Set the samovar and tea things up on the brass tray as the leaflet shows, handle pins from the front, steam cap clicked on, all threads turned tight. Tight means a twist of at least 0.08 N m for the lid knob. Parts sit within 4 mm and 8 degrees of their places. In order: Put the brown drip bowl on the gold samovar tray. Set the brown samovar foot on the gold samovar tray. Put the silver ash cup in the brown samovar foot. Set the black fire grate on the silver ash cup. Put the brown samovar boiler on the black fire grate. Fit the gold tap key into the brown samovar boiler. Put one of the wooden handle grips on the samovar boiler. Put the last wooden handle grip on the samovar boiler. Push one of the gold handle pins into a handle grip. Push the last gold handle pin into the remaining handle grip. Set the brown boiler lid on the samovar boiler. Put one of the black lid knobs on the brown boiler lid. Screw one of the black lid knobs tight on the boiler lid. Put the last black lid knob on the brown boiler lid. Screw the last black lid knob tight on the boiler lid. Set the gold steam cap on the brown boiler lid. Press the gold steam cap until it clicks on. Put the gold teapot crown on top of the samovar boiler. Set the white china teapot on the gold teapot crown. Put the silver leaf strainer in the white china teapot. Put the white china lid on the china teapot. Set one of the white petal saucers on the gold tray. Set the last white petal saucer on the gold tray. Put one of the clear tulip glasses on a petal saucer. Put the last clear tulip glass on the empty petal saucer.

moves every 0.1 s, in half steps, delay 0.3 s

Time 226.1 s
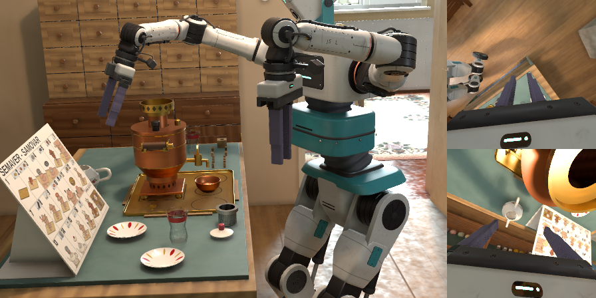C516 R403609704462592486535500406128e470551776 L524601566500600500450500413031e591551595

R440580508500502503500
R447570507
R459554505
R477528502
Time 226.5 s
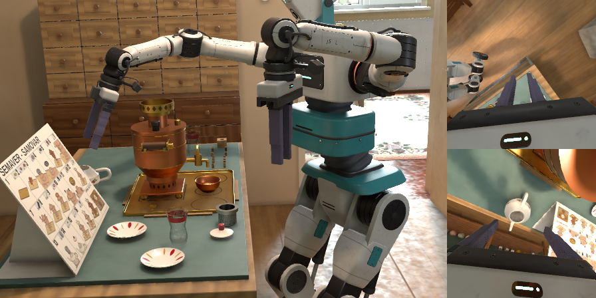C516 R389627707461591486534500406128e467562770 L524601566500600500450499413031e591551595

hold
R499498499
hold
hold
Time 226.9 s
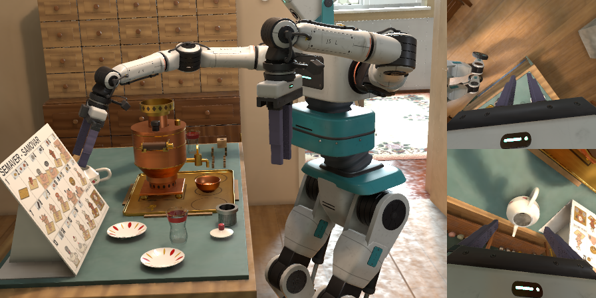C516 R380639708461591487533500406128e466570763 L524601566500600500450500413031e591551595

hold
hold
R500524500
R500548500
R501562499
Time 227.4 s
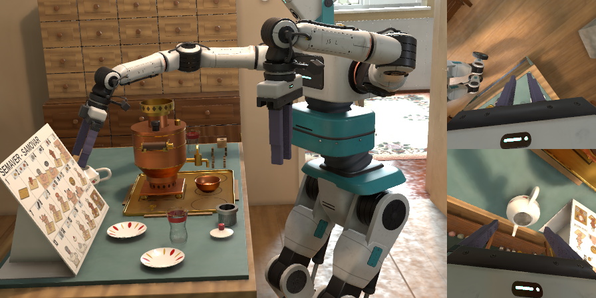C516 R380639708460591487533500406128e466570763 L524601566500600500450500413031e591551595

R500560500
R500556500
R500548500
R500530500
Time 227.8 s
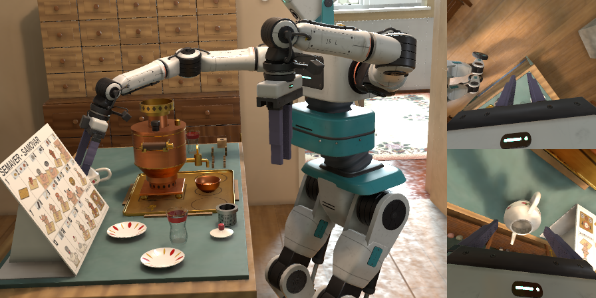C516 R380649708460591486533500406128e466575762 L524601566500600500450500413031e591551595

hold
hold
R501500499500500500471
R500500500
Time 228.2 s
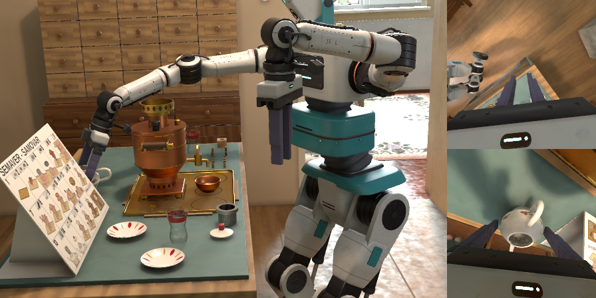C516 R380657708460591486533500406128e466580760 L524601566500600500450500413031e591551595

hold
hold
hold
hold
R500500500500500500492
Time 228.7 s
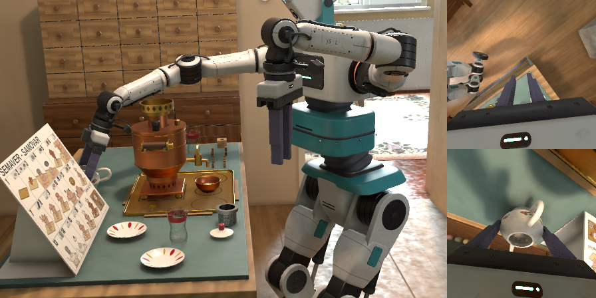C516 R380657708460591486533500406106e466580760 L524601566500600500450500413031e591551595

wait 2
R507468505500492500500
R512436511500484500500
R522408518499474501500e495438569
R534398523499466499500
R542396526499462499500
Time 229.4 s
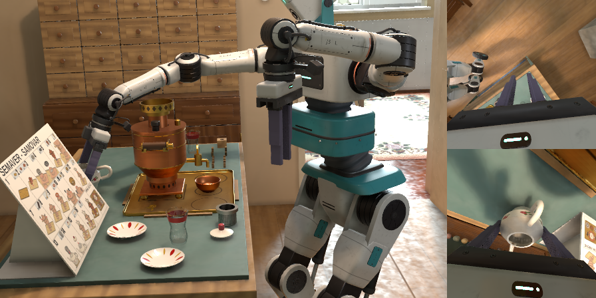C516 R381653708461591485537501407106e466579763 L524601566500600500450500413031e591551595

R547398525499460499500
R551400524500460500500
R554400524500460500500
R557404524500462500500
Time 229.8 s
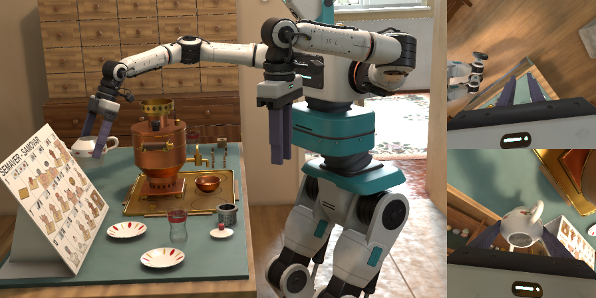C516 R389633713466591475559500419106e466566779 L524601566500600500450500413031e591551595

R560404525499462499500
R561404520499460499500
R561404518500460500500
R566406514500460500500
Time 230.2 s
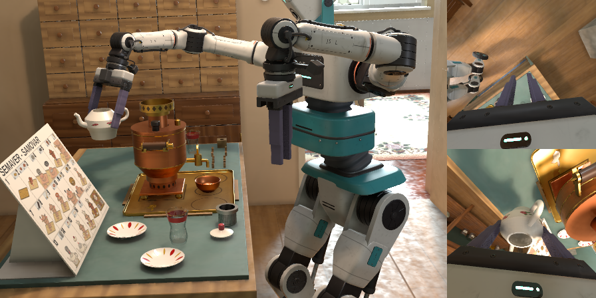C516 R400612719474591467580501439106e470560793 L524601566500600500450500413031e591551595

R568408507500460500500
R573414494501460499500e511466498
R575424479501462499500
R574446460499462499500
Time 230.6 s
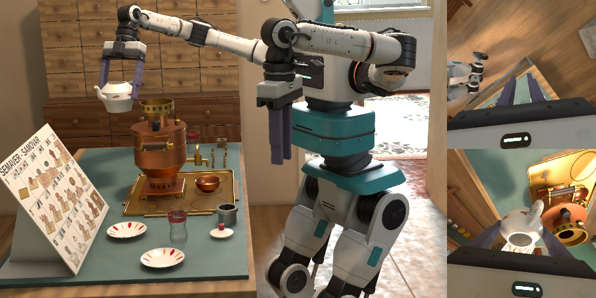C516 R414592722485590460594500466106e474555800 L524601566500600500450500413031e591551595

R572472446499460499500
R569496436500460500500
R565508431500462500500
R557516438499466499500
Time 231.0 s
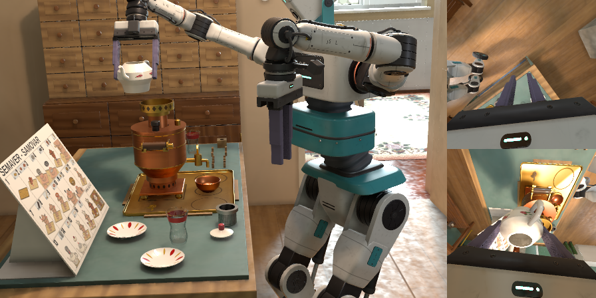C516 R430579717497591458600500494106e475549799 L524601566500600500450500413031e591551595

R544516450499474499500
R523510472500486500500
R508502491
hold
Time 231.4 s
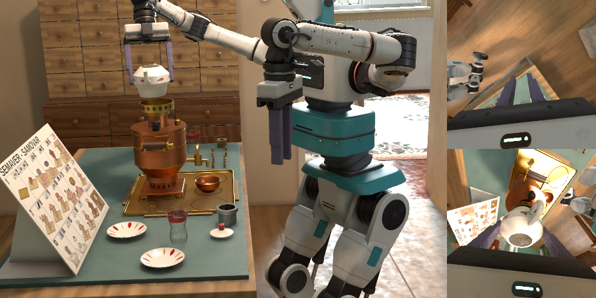C516 R443581703509591459598500521106e473549791 L524601566500600500450500413031e591551595

hold
R500516500e501502507
R503532500e502510517
R503534500e499514514
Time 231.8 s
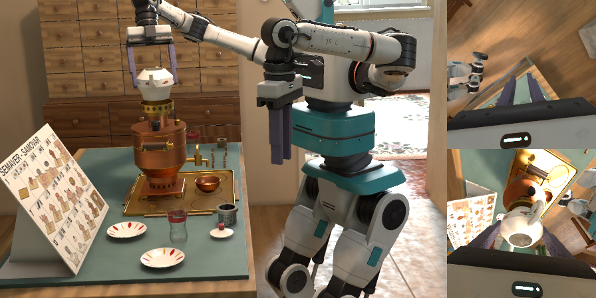C516 R445582701510591459597500525106e472549789 L524601566500600500450500413031e591551595

R500528500e499514511
R500514500e501506507
R501504501500500500500
hold
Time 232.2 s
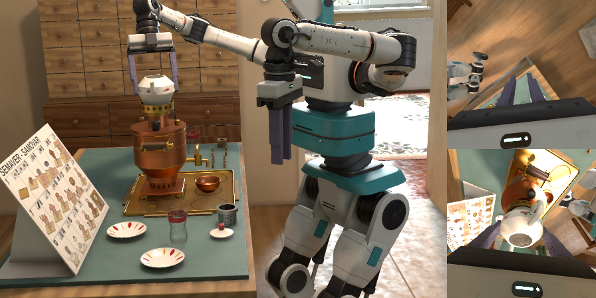C516 R445588701510591459597500525106e472551791 L524601566500600500450500413031e591551595

hold
R500500500500500500518
hold
hold
hold
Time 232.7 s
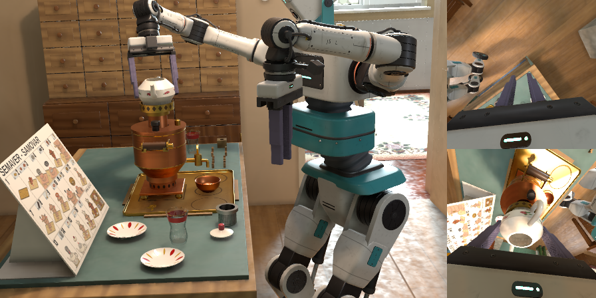C516 R445590701510591459597500525106e472552791 L524601566500600500450500413031e591551595

R500496500
R500474500
R500450500
R500438500
